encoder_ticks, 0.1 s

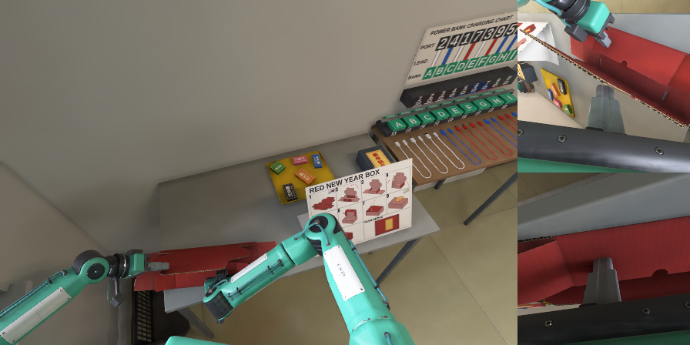R joints 71 0 -116 102 25 -89 118, 481 97 837, 68 0 -74, -1 100 0, 0. L joints 68 81 -81 126 107 -46 30, 459 259 1021, 18 -66 -73, 12 75 -65, 0. Torso joints 702. Base. Camera 101 -42 1872, 63 -3 -78, -12 -99 -5
2853,2053,731,3212,2329,1038,3386,0,2818,2964,1126,3477,3264,1529,2386,0,702,0,0,2048

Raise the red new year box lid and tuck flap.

2848,2054,729,3204,2332,1050,3383,0,2837,2925,1148,3421,3290,1487,2378,0,701,0,0,2048
